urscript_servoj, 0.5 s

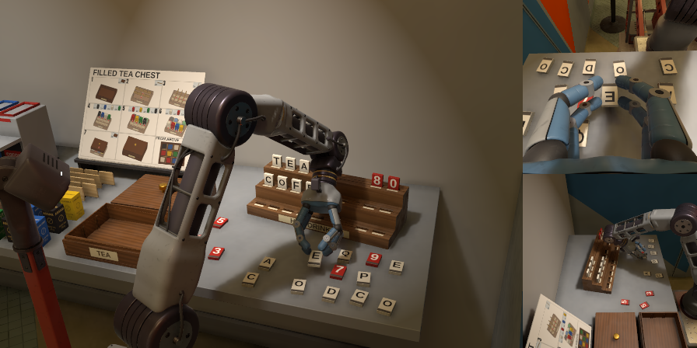R joints 24 25 100 -22 100 -110, 619 -236 838, -76 -7 -64, -5 100 -4, 17, tips 18 -17 146, 18 16 145, -18 20 147, -18 -21 147. Torso joints 135. Base. Camera -333 -499 1510, 83 34 -44, 35 -94 -6
servoj([0.4147, 0.4300, 1.7532, -0.3860, 1.7505, -1.9274])
rq_move(221)
set_thumb([0.018, -0.017, 0.146])
set_index([0.018, 0.016, 0.145])
set_middle([-0.018, 0.020, 0.147])
set_ring([-0.018, -0.021, 0.147])
set_torso([0.135])
set_base([0.000, 0.000, 0.0000])

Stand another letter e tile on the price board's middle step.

servoj([0.4396, 0.1838, 1.7772, -0.2334, 1.4629, -1.9400])
set_middle([-0.018, 0.014, 0.146])
set_ring([-0.018, -0.016, 0.146])
set_base([0.000, 0.000, -0.0001])
